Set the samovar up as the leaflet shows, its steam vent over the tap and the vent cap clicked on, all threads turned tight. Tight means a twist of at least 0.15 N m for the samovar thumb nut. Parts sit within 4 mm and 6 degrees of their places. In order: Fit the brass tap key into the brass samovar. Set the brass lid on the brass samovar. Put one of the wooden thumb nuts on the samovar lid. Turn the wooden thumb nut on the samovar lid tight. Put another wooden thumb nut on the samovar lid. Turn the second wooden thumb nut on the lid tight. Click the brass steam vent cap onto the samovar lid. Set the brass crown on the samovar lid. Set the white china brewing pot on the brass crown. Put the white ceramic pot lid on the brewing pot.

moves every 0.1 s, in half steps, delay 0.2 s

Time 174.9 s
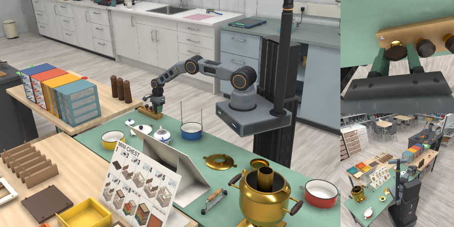C527 R462762784491599492431499573038e525670744

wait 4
R500488500
R500474500
R500458500
R500448500
R499440502
R500442500
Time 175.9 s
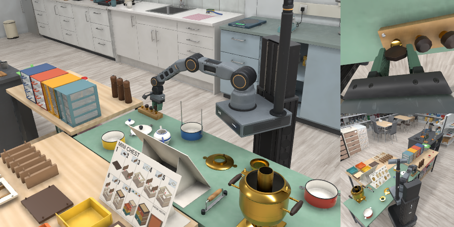C527 R462755783491599492431499573038e526663743

R500464500
hold
hold
R500500500
R501498498
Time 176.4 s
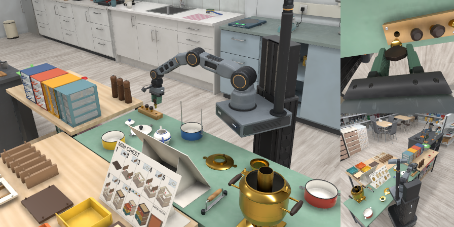C527 R462745784491599492431499573038e527658743

R509490495
R521480489
R539464480
R554452471
R561444464
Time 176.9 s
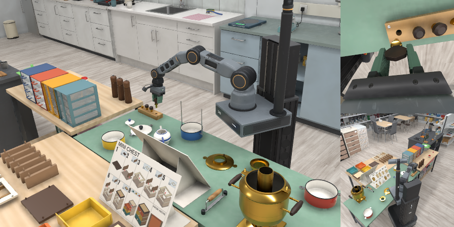C527 R465742782491599492431499573038e529648741

R567444461
R569446461
R569448461
R571452459
R574454459
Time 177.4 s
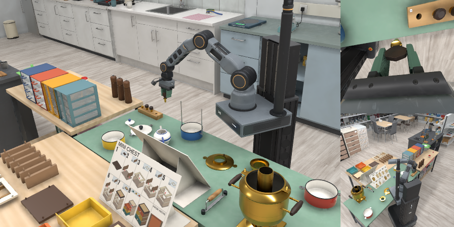C527 R483728771490599493431499573038e542625733

R572458460
R567464464
R551474471
R532484482
R515494491
